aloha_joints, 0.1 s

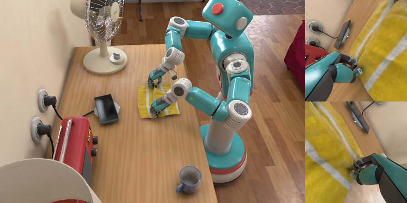R joints 117 -1 -94 88 -113 83 -93, 400 95 760, 0 0 -100, 100 8 0, 0, tips 11 29 79, 14 39 82, 3 40 82, -8 37 80, -18 38 72. L joints 84 77 -56 113 74 -72 30, 398 250 759, -1 -1 -100, -99 10 1, 0, tips 12 -30 79, 14 -39 82, 3 -40 82, -8 -37 80, -18 -38 72. Torso joints 111. Camera 466 927 1507, -5 -70 -71, -100 6 0
[1.462, 1.342, -0.981, 1.978, 1.286, -1.263, 0.525, 0.00, 0.012, -0.030, 0.079, 0.014, -0.039, 0.082, 0.003, -0.040, 0.082, -0.008, -0.037, 0.080, -0.018, -0.038, 0.072, 2.046, -0.014, -1.644, 1.535, -1.981, 1.449, -1.628, 0.01, 0.011, 0.029, 0.079, 0.014, 0.039, 0.082, 0.003, 0.040, 0.082, -0.008, 0.037, 0.080, -0.018, 0.038, 0.072, 0.111]

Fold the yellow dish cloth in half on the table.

[1.460, 1.342, -0.982, 1.978, 1.286, -1.263, 0.526, 0.05, 0.010, -0.024, 0.081, 0.014, -0.040, 0.082, 0.003, -0.042, 0.082, -0.008, -0.041, 0.080, -0.018, -0.043, 0.072, 2.042, -0.014, -1.647, 1.535, -1.980, 1.448, -1.628, 0.00, 0.011, 0.035, 0.077, 0.014, 0.034, 0.081, 0.003, 0.037, 0.081, -0.008, 0.036, 0.080, -0.018, 0.037, 0.072, 0.111]
